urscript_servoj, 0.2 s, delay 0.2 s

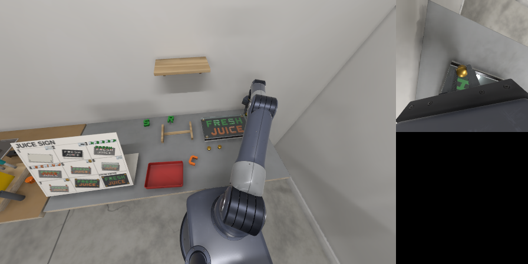R joints 27 77 25 0 78 -155, 657 -309 73, 0 0 -100, -79 -61 1, 25. Torso joints 590. Base. Head -8 52. Camera 17 142 749, 61 -8 -79, -14 -99 0
servoj([0.4772, 1.3477, 0.4296, -0.0057, 1.3654, -2.7019])
rq_move(198)
set_torso([0.590])
set_base([0.000, 0.000, 0.0000])
set_head([-0.1390, 0.9093])

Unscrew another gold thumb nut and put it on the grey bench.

servoj([0.5508, 1.3949, 0.4299, -0.0022, 1.3140, -2.4681])
rq_move(221)
set_base([0.000, 0.000, 0.0001])
set_head([-0.1378, 0.9087])
